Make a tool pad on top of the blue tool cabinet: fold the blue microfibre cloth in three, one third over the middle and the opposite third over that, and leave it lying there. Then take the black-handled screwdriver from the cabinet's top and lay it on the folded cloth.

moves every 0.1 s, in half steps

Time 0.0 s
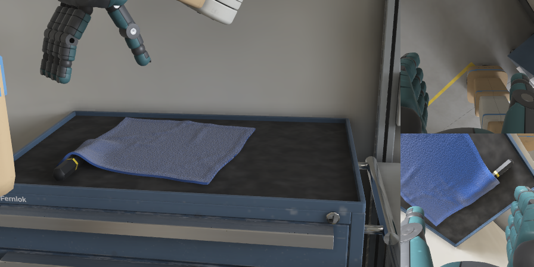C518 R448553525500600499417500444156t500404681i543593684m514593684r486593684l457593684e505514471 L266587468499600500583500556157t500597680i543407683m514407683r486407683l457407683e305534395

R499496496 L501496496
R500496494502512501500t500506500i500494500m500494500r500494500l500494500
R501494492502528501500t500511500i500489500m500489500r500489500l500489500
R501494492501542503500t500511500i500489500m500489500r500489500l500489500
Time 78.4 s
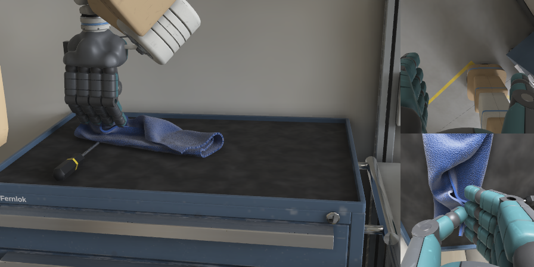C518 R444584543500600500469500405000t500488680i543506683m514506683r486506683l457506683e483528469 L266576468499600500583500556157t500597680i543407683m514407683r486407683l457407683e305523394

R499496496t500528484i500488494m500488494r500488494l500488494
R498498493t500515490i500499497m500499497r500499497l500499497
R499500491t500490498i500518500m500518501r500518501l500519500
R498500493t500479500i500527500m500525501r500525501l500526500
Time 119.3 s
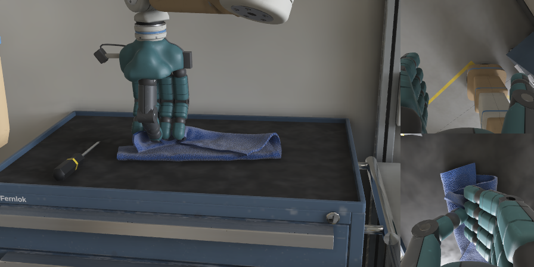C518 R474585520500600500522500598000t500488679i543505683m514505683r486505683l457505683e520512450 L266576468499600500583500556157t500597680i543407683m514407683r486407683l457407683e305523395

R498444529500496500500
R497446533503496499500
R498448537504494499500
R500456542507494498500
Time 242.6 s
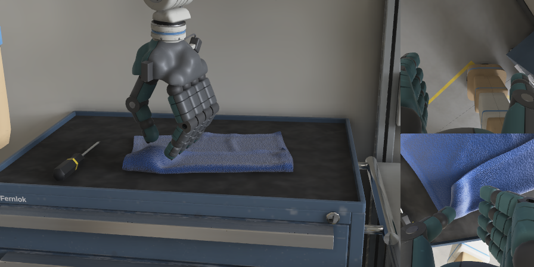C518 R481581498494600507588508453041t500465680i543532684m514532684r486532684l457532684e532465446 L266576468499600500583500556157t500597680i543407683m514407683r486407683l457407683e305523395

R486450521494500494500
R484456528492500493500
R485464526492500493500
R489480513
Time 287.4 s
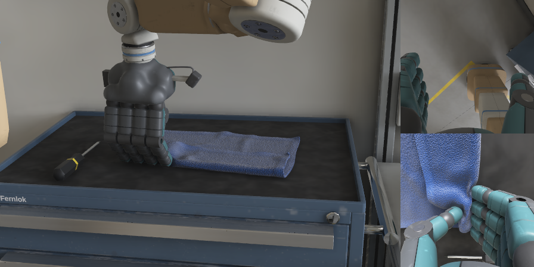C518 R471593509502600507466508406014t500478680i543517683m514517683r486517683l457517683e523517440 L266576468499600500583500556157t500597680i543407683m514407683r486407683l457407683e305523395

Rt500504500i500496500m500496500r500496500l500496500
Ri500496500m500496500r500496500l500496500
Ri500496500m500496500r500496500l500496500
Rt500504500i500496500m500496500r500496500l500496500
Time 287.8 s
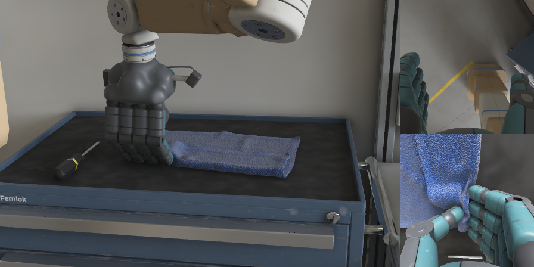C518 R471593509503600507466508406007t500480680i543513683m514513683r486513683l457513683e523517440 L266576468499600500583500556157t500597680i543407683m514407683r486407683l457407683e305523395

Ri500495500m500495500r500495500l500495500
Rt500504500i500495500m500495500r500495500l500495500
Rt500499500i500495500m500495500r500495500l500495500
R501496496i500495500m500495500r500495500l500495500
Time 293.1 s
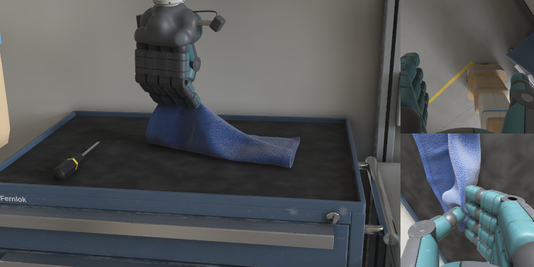C518 R484572526504600507450508414000t500483679i543506683m514506683r486506683l457506683e527492452 L266576468499600500583500556157t500597680i543407683m514407683r486407683l457407683e305523394

R457536464499476502500
R462534464500480500500
R469532462500486500500
R473530461500492500500
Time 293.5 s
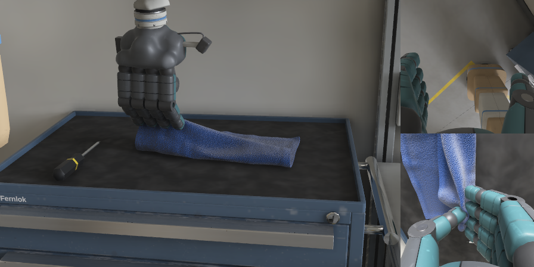C518 R475580519502600508463508407000t500483679i543506683m514506683r486506683l457506683e526503448 L266576468499600500583500556157t500597680i543407683m514407683r486407683l457407683e305523394

R477528462500496500500
R477526462
R479526463
R479526463
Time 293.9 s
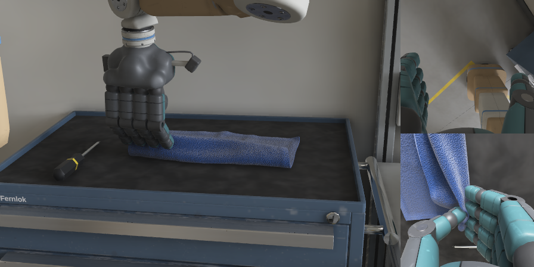C518 R470587511502600508465508407000t500483679i543506683m514506683r486506683l457506683e524512443 L266576468499600500583500556157t500597680i543407683m514407683r486407683l457407683e305523394

R483524464
R486518472
R493508483
hold
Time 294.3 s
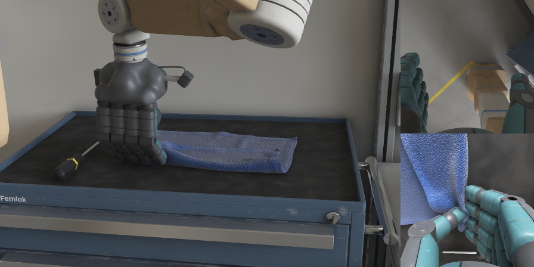C518 R467592506502600508465509407000t500483679i543506683m514506683r486506683l457506683e523519439 L266576468499600500583500556157t500597680i543407683m514407683r486407683l457407683e305523395

R499496496
hold
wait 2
R499496497
R499498497500498500500
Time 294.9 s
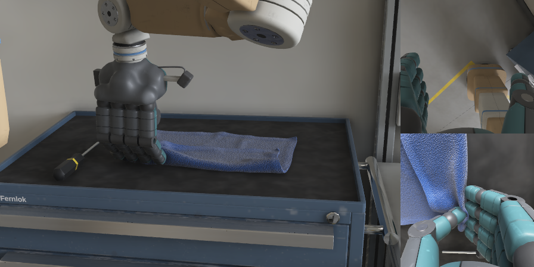C518 R467592506502600508465508407000t500484679i543506683m514506683r486506683l457506683e522519439 L266576468499600500583500556157t500597680i543407683m514407683r486407683l457407683e305523395

hold
R501496498500500500500
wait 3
Rt500524488i500491495m500491495r500491495l500491495
Rt500513494i500500498m500499498r500500498l500500498
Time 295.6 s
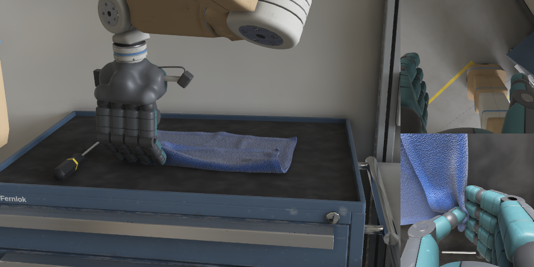C518 R467592506502600508465508407000t500484679i543506683m514506683r486506683l457506683e522519439 L266576468499600500583500556157t500597680i543407683m514407683r486407683l457407683e305523395

Rt500499500i500509500m500509500r500509500l500509500
Rt500494502i500512501m500512501r500512501l500512501
Rt500492502m500512501r500512501
Rt500492502
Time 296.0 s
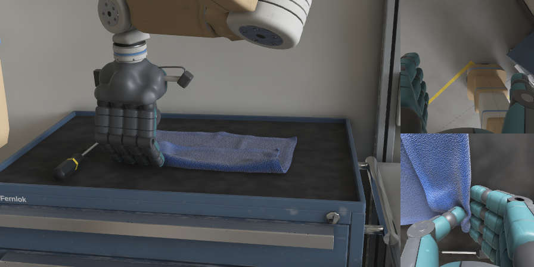C518 R467592506502600508465508407008t500482679i543516683m514516683r486516683l457516683e522519439 L266576468499600500583500556157t500597680i543407683m514407683r486407683l457407683e305523395

Rt500493501m500503500r500503500
Rr500501500
Rt500496501m500499500r500499500
hold
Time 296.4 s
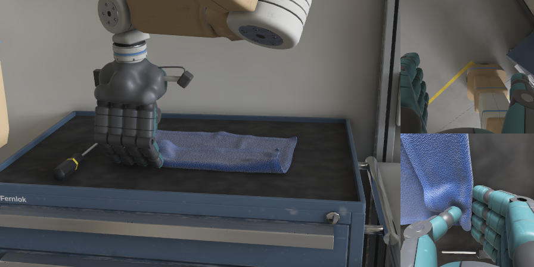C518 R467592506502600508465508406018t500475681i543520684m514520684r486520684l457520684e522519439 L266576468499600500583500556157t500597680i543407683m514407683r486407683l457407683e305523395

R499494497
Rt500499500
hold
R501496496t500501500
hold
Rt500502500
hold
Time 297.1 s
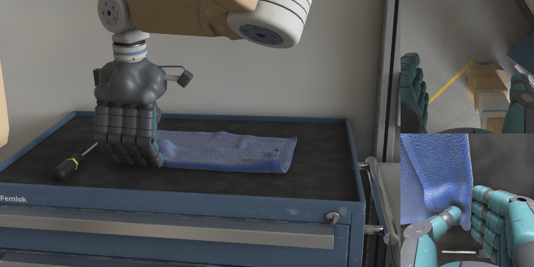C518 R467592506502600508465508406018t500475681i543519684m514519684r486519684l457519684e522519439 L266576468499600500583500556157t500597680i543407683m514407683r486407683l457407683e305523395

R499490497497500501500t500496500i500506500m500506500r500506500l500506500
R496478501490500503500t500494500
R488472504489500502500
R476478509491500501500t500497500
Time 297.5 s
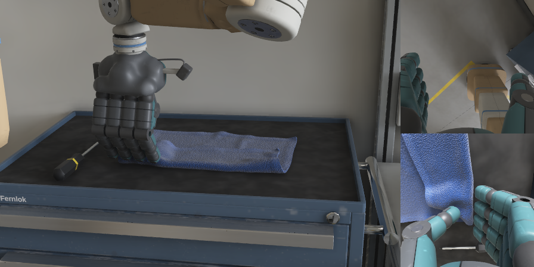C518 R466589506501600502465502406026t500472681i543524684m514524684r486524684l457524684e521517443 L266576468499600500583500556157t500597680i543407683m514407683r486407683l457407683e305523395

R467490510
R465498509497500501500
R475508504
R489516501
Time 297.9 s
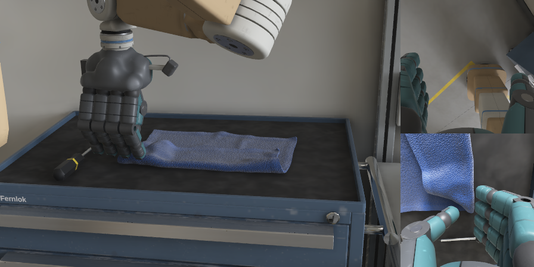C518 R459589509500600499466499406028t500471681i543525684m514525684r486525684l457525684e514524446 L266577468499600500583500556157t500597680i543407683m514407683r486407683l457407683e305523394

R497516497
hold
hold
hold
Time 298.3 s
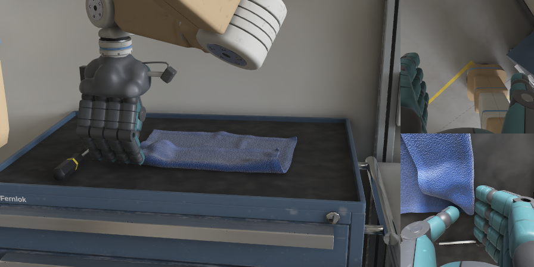C518 R459591509500600499466499406028t500471681i543525684m514525684r486525684l457525684e513526445 L266576468499600500583500556157t500597680i543407683m514407683r486407683l457407683e305523394

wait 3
R501496498
hold
R501496498
hold
hold
R501498496
R501502496
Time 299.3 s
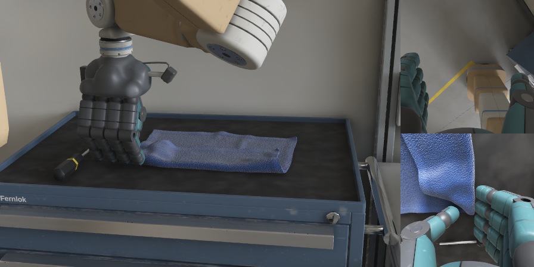C518 R459592509500600500466499406028t500471681i543525684m514525684r486525684l457525684e513526445 L266576468499600500583500556157t500597680i543407683m514407683r486407683l457407683e305523394

R499504496
R499504496
R501506496503500499500
R501506496
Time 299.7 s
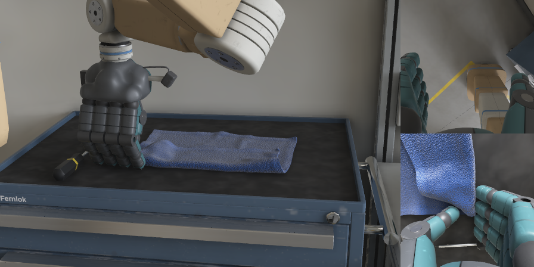C518 R459593509500600500466500406028t500471681i543525684m514525684r486525684l457525684e512528444 L266576468499600500583500556157t500597680i543407683m514407683r486407683l457407683e305523394

R499506496
R499496496t500500499
hold
hold
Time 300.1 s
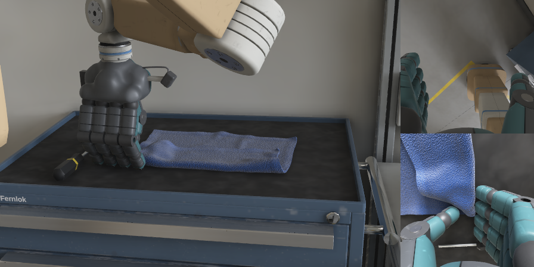C518 R459593509500600501466501406028t500472680i543525684m514525684r486525684l457525684e512528444 L266577468499600500583500556157t500597680i543407683m514407683r486407683l457407683e305523395

hold
hold
hold
R502496501t500504501i500494500m500494500r500494500l500494500
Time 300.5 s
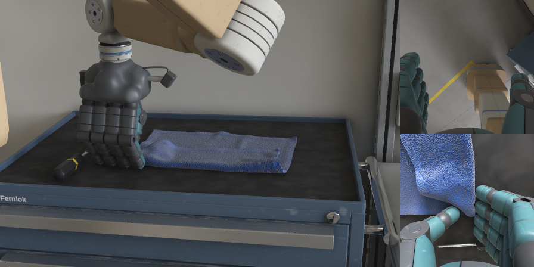C518 R459593509500600501465501406028t500472680i543525684m514525684r486525684l457525684e512528444 L266576468499600500583500556157t500597680i543407683m514407683r486407683l457407683e305523394

R503496503
R503496503i500494500m500494500r500494500l500494500
R501496503t500505500i500494500m500494500r500494500l500494500
R501496503t500505500i500494500m500494500r500494500l500494500
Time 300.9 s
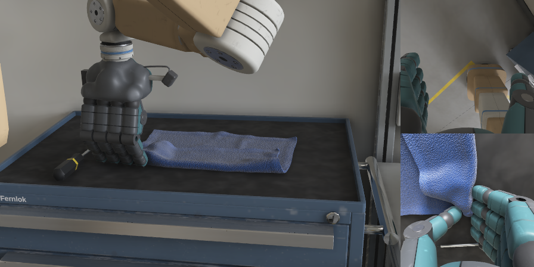C518 R459593510500600500465501406017t500476680i543518684m514518684r486518684l457518684e512528445 L266576468499600500583500556157t500597680i543407683m514407683r486407683l457407683e305523394

R503496503t500505500i500494500m500494500r500494500l500494500
R503496503500498500500t500505500i500494500m500494500r500494500l500494500
R501496503t500505500i500494500m500494500r500494500l500494500
R501496503t500505500i500494500m500494500r500494500l500494500
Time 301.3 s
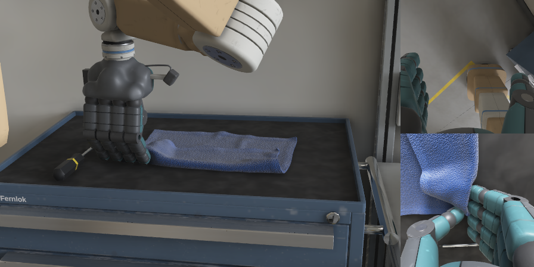C518 R460593512500600500466500406004t500481680i543511684m514511684r486511684l457511684e512527446 L266576468499600500583500556157t500597680i543407683m514407683r486407683l457407683e305523394

R502498501t500505500i500494499m500494499r500494499l500494499
Rt500505500i500494499m500494499r500494499l500494499
R501498498t500501499i500497499m500498499r500497499l500497499
Rt500511496i500494498m500494498r500494498l500494498
Rt500522489i500489495m500489495r500489495l500489495
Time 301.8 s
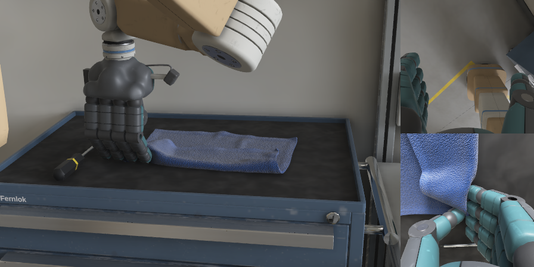C518 R460593512500600500466500406000t500483680i543507684m514507684r486507684l457507684e511527446 L266576468499600500583500556157t500597680i543407683m514407683r486407683l457407683e305523394

Rt500530484i500486493m500486493r500486493l500486493
Ri500487494m500487494r500487494l500487494
hold
R501494496
R506482500500502500500
R511468506500504500500
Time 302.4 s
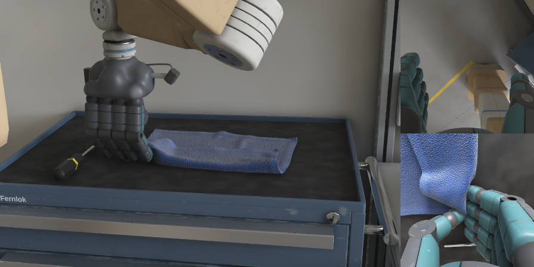C518 R461592512500600500466500406000t500484680i543506683m514506683r486506683l457506683e512526446 L266576468500600500583500556157t500597680i543407683m514407683r486407683l457407683e305523394

R515460512500506500500
R515458512
R514460509500504500500
R513466506502504501500
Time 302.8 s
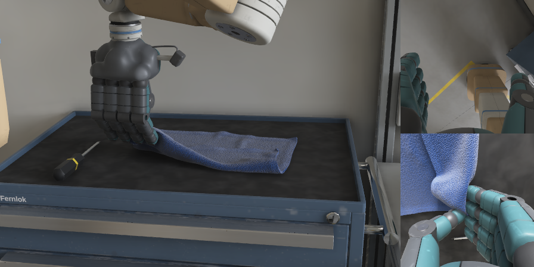C518 R464584515500600500462500407000t500484680i543506683m514506683r486506683l457506683e516518450 L266576468499600500583500556157t500597680i543407683m514407683r486407683l457407683e305523394

R508478503
hold
R499496496500500500500
hold
hold
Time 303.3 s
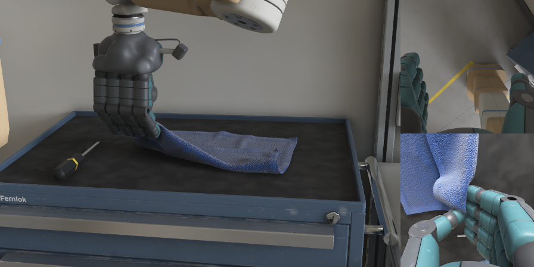C518 R465582516500600500461500408000t500484680i543506683m514506683r486506683l457506683e517515451 L266576468499600500583500556157t500597680i543407683m514407683r486407683l457407683e305523394

hold
R513478506500506500500
R524458517500510500500
R532448524503514499500
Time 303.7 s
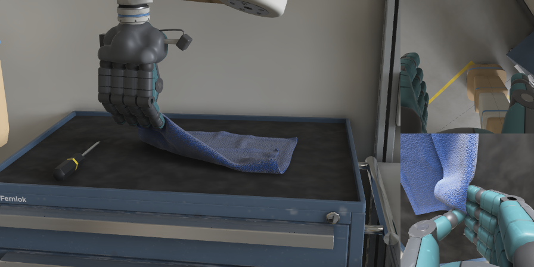C518 R467578518500600500458500409000t500484680i543506683m514506683r486506683l457506683e519510452 L266576468499600500583500556157t500597680i543407683m514407683r486407683l457407683e305523394

R535448527503518499500
R538452530500522500500
R539456535500524500500
R540462537500526500500
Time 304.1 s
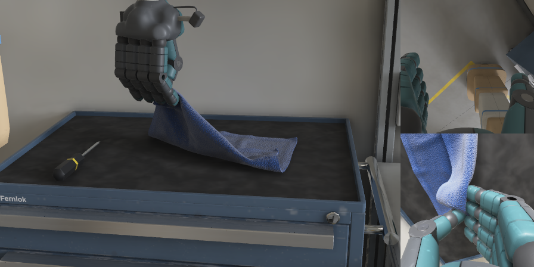C518 R476568527500600500442500419000t500484680i543506683m514506683r486506683l457506683e522499456 L266576468499600500583500556157t500597680i543407683m514407683r486407683l457407683e305523394

R538468536502526501500
R534476531503524499500
R526480522501518498500
R514486509501510498500
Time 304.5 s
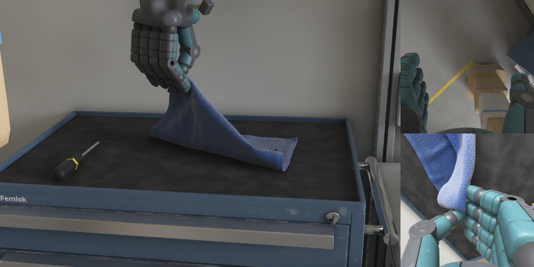C518 R483563534500600500429500429000t500484680i543506683m514506683r486505683l457505683e521495459 L266576468499600500583500556157t500597680i543407683m514407683r486407683l457407683e305523394

hold
hold
hold
hold
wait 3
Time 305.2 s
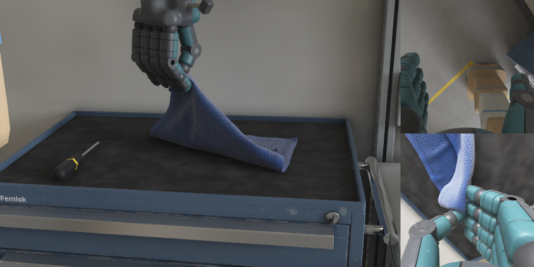C518 R483563534501600500429501430000t500484680i543506683m514506683r486505683l457505683e521495459 L266576468499600500583500556157t500597680i543407683m514407683r486407683l457407683e305523394

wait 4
R501498496
R507508505503504497500
R511518512506508496500
R513524517508510494500
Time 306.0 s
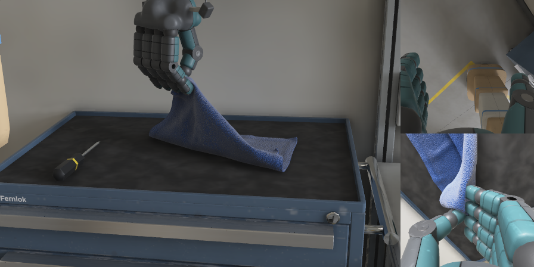C518 R484565535502600501428503431000t500484680i543505683m514506683r486505683l457505683e520498459 L266576468499600500583500556157t500597680i543407683m514407683r486407683l457407683e305523394

R514526520509510493500
R515526518507510492500
R514526515507510492500
R512522515507508492500
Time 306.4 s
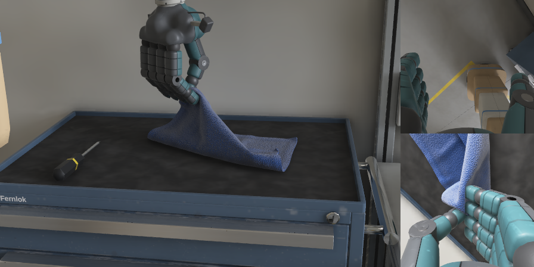C518 R487573541508599506422511438000t500484680i543505683m514505683r486505683l457505683e516505460 L266576468499600500583500556157t500597680i543407683m514407683r486407683l457407683e305523394

R510518514506506494500
R504508506505504498500
R501500498503502499500
hold
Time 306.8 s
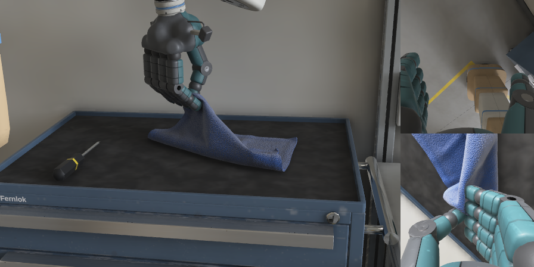C518 R488576544511599509421514441000t500484680i543505683m514505683r486505683l457505683e514509460 L266576468499600500583500556157t500597680i543407683m514407683r486407683l457407683e305523394

hold
hold
R501496496
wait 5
R496510492499498502500
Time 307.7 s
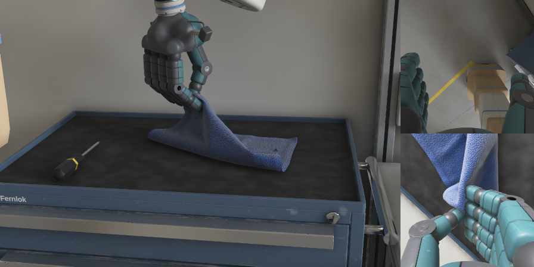C518 R488576544511599509421515441000t500484680i543505683m514505683r486505683l457505683e514509460 L266576468499600500583500556157t500597680i543407683m514407683r486407683l457407683e305523394

R493526489499494502500
R491534489497492503500
R487534487497492503500
R486530487499492504500
